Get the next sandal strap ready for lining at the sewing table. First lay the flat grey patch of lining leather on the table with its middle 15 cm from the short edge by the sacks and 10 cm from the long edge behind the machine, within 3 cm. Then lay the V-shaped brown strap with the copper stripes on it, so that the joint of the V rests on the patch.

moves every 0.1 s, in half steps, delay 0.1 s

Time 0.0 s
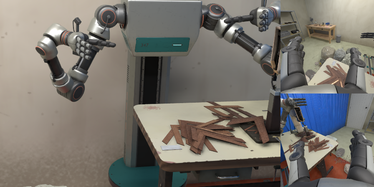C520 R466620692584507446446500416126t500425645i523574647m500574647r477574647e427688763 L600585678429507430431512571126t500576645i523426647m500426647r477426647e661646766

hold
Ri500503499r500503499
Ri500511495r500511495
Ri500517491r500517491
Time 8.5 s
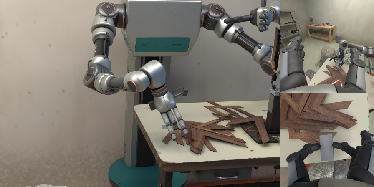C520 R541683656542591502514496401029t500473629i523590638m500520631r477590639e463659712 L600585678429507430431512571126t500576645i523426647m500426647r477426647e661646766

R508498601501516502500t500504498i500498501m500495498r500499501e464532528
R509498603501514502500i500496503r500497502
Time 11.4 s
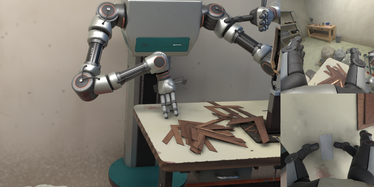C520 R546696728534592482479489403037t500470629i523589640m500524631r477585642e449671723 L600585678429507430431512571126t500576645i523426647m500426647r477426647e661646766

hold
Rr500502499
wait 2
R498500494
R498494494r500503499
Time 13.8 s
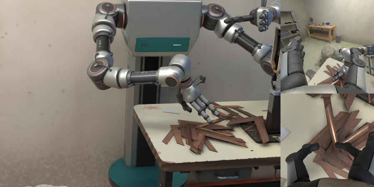C520 R565683690536590523566492425039t500471629i523602629m500527630r477602629e469650706 L600585678429507430431512571126t500576645i523426647m500426647r477426647e661646766

R510506477498486499500
R504510491
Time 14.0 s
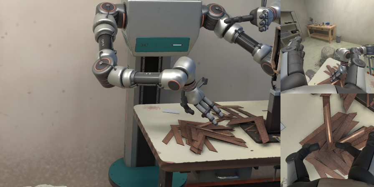C520 R567683685534590526573492432039t500471629i523602629m500527630r477602629e474647705 L600585678429507430431512571126t500576645i523426647m500426647r477426647e661646766

hold
R500502500500500500500
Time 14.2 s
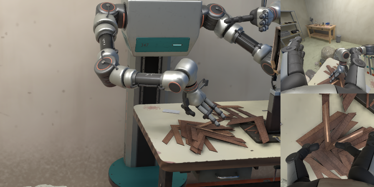C520 R568684684534590527575492434039t500471629i523602629m500527630r477602629e475647705 L600585678429507430431512571126t500576645i523426647m500426647r477426647e661646766

hold
hold
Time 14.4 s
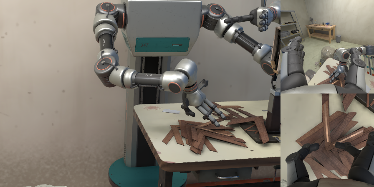C520 R568685684534590527575491434039t500471629i523602629m500527630r477602629e475647705 L600585678429507430431512571126t500576645i523426647m500426647r477426647e661646766

R507510504t500503500m500497500
R513522509t500501500m500499500
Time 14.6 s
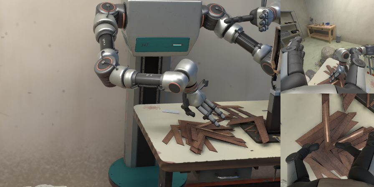C520 R568685684534590527575492434039t500471629i523602629m500527630r477602629e475647705 L600585678429507430431512571126t500576645i523426647m500426647r477426647e661646766

R518530512500498500500t500503499i500497503m500495499r500498502
R517532510t500504500i500501500m500497500r500501500
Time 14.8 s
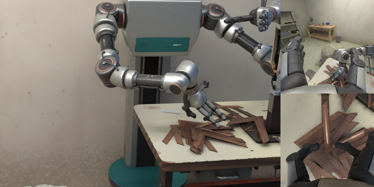C520 R569687685534590527575492434036t500472629i523602629m500526630r477602629e476648706 L600585678429507430431512571126t500576645i523426647m500426647r477426647e661646766

R512528507t500502499i500499501m500497499r500499501
R505522505t500501500i500501499m500499501r500501499
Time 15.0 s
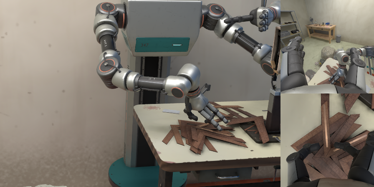C520 R571690686533590527575492435033t500473629i523602630m500524630r477602630e478649707 L600585678429507430431512571126t500576645i523426647m500426647r477426647e661646766

R502518501m500499500
R500516500t500501499i500500499m500496499r500498502
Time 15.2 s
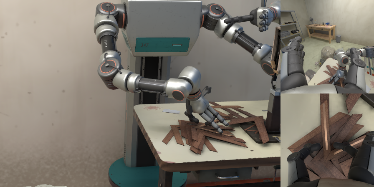C520 R572693687533590527575492435031t500474629i523600631m500523630r477602630e478650707 L600585678429507430431512571126t500576645i523426647m500426647r477426647e661646766

R500510500t500499500i500502498m500499500r500501500
Rt500502499i500501499m500496499r500498502
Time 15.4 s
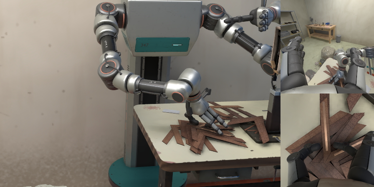C520 R572695687534590527575492435030t500474629i523600632m500522630r477602629e478651708 L600585678429507430431512571126t500576645i523426647m500426647r477426647e661646766

Rt500501501m500502501r500500499
Rr500501499
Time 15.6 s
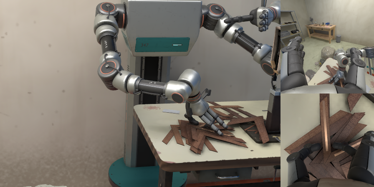C520 R572695687534590527575491435029t500474628i523599633m500521630r477603629e478651708 L600585678429507430431512571126t500576645i523426647m500426647r477426647e661646766

Ri500504496r500503497
hold
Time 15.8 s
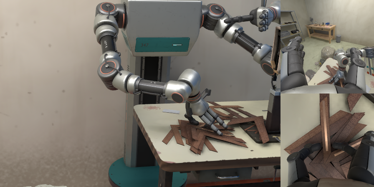C520 R572695687534590527575491435028t500475629i523598633m500521630r477601630e478651708 L600585678429507430431512571126t500576645i523426647m500426647r477426647e661646766

Rr500503497
Rt500506500m500495501r500501499
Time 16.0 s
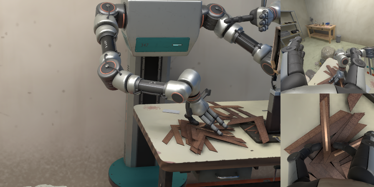C520 R572695687534590527575491435029t500475629i523598633m500522630r477602629e478651708 L600585678429507430431512571126t500576645i523426647m500426647r477426647e661646766

hold
Rm500495500
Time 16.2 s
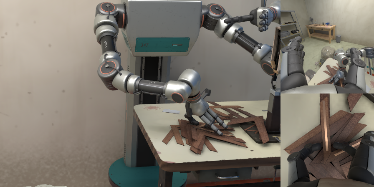C520 R572695687534590527575491435028t500476629i523598633m500522630r477603629e478651708 L600585678429507430431512571126t500576645i523426647m500426647r477426647e661646766

Rt500504500m500495500
Rm500495500
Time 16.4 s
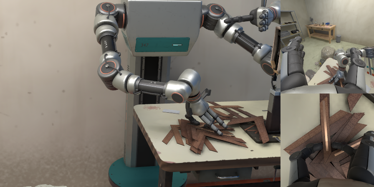C520 R572695687534590527575491435020t500480629i523598633m500518631r477602629e478651708 L600585678429507430431512571126t500576645i523426647m500426647r477426647e661646766

Rt500503500m500495500
Rt500499499m500499499
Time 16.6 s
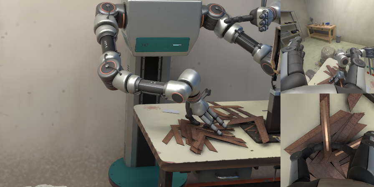C520 R572695687534590527575491435017t500481630i523598633m500516631r477602629e478651708 L600585678429507430431512571126t500576645i523426647m500426647r477426647e661646766

Rt500501498i500503497m500496497r500499501
Rt500502497i500499501m500494496r500495504
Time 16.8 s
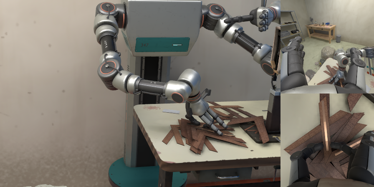C520 R572695687534590527575491435016t500482630i523598633m500515632r477602629e478651708 L600585678429507430431512571126t500576645i523426647m500426647r477426647e661646766

Ri500496503r500492507
R500496500t500504498i500495504m500493497
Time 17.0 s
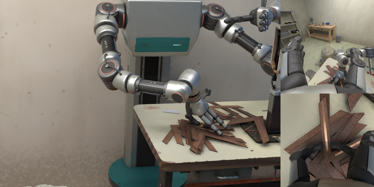C520 R572695687534590527575491435016t500481629i523597634m500515630r477602630e478651708 L600585678429507430431512571126t500576645i523426647m500426647r477426647e661646766

R500488500i500494504r500494505
R500482500i500494504r500493506
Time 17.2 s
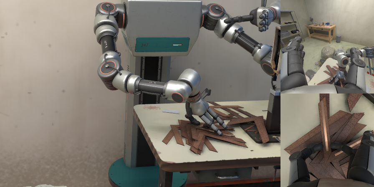C520 R572695687534590526575491435016t500481629i523595636m500515630r477600632e478651707 L600585678429507430431512571126t500576645i523426647m500426647r477426647e661646766

R499474502i500496503m500494498r500493505
R499462502t500502499i500497502m500496498r500496503e499492496
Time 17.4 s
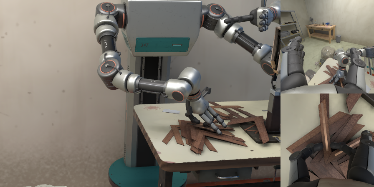C520 R572693687534590527575491435016t500481629i523591639m500515631r477596635e478650707 L600585678429507430431512571126t500576645i523426647m500426647r477426647e661646766

R497446505i500500499m500497498r500499500
R496434507i500504497r500504497
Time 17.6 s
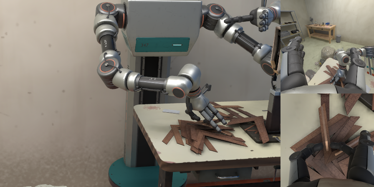C520 R572689687534590527575491435016t500481629i523590640m500515631r477590639e478649706 L600585678429507430431512571126t500576645i523426647m500426647r477426647e661646766

R495430505i500503498r500505496
R495440505i500501499r500506496
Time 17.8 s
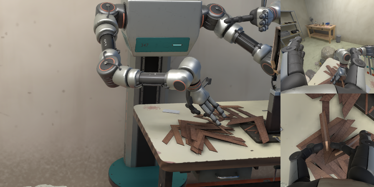C520 R571681688534590527575491435016t500481629i523589639m500515631r477589640e477647705 L600585678429507430431512571126t500576645i523426647m500426647r477426647e661646766

R497458505
R499476502
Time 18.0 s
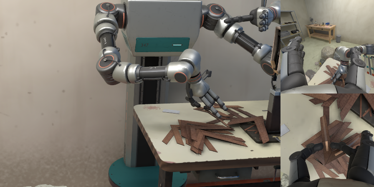C520 R571675689534590527575491435016t500481629i523591638m500515631r477591639e477644704 L600585678429507430431512571126t500576645i523426647m500426647r477426647e661646766

hold
R500498500
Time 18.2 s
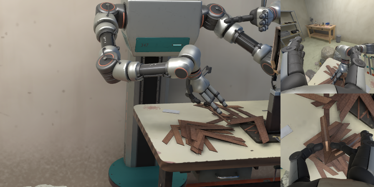C520 R571672689534590527575491435016t500481629i523590639m500515631r477593637e477642703 L600585678429507430431512571126t500576645i523426647m500426647r477426647e661646766

hold
hold
R494502518
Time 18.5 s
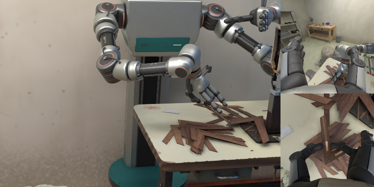C520 R571671689534590527575491435016t500481629i523590638m500515631r477594636e477642703 L600585678429507430431512571126t500576645i523426647m500426647r477426647e661646766

R485502539499502498500
R478502564499504496500
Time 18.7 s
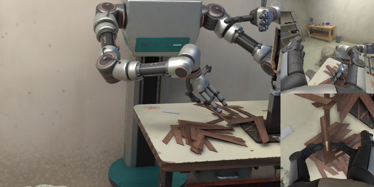C520 R570671690534590527575492435016t500481629i523590638m500515631r477594636e476643703 L600585678429507430431512571126t500576645i523426647m500426647r477426647e661646766

R472502582501504498500e458540515
R469504595501504498500e460542519
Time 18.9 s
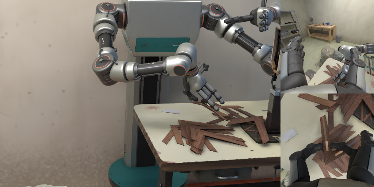C520 R568672697535590525574490433016t500481629i523590638m500515631r477594636e472646704 L600585678429507430431512571126t500576645i523426647m500426647r477426647e661646766

R469506601501506498500t500502500m500495498e458540521
R466506604501506498500i500499501m500495497r500501499e460536521
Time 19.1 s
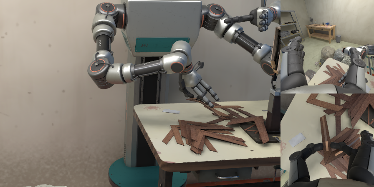C520 R565672707537590525573489432016t500481629i523590638m500515631r477594636e467650706 L600585678429507430431512571126t500576645i523426647m500426647r477426647e661646766

R464508600501504498500t500503499i500497502m500494497r500499500e464534522
R467518587501504498500i500495503r500498501e467534523
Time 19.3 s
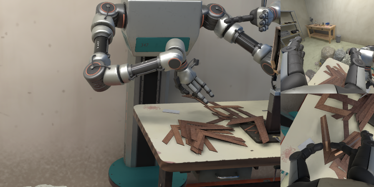C520 R561673719539589524570488430016t500481629i523590639m500514631r477594637e463654709 L600585678429507430431512571126t500576645i523426647m500426647r477426647e661646766

R469534570501504498500t500504498i500494504m500493496r500499501
R471550545i500494503m500494497r500501500
